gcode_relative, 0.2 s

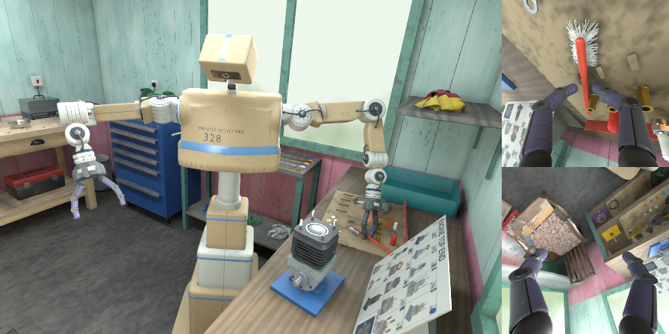R 404 -371 1046, 30 33 -89, -35 91 22, 120, tips 0 -68 146, 0 68 147. L 194 584 874, 43 -9 -90, -54 78 -33, 21, tips 0 18 145, 0 -20 146. Base. Camera 1193 97 1519, -93 0 -36, -3 100 6

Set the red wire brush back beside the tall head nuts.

T2 G91 G1 X0.0 Y0.0 Z0.0 A0.0 B0.0 C0.0 S13.4
T2 M100 (thumb) 0.0 -1.5 0.1
